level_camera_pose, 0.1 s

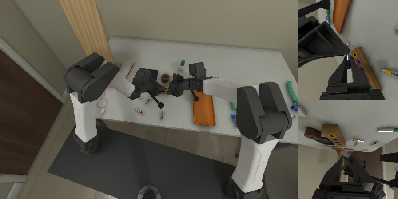R 114 629 426, -77 55 32, -38 1 -92, 29. L 90 633 436, 66 56 51, -43 83 -35, 11. Camera 730, 0 86 51, 100 0 0
R528657356423555532462501408029 L522658359566556551457583465011

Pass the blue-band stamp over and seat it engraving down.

L522659359566556550456583465001
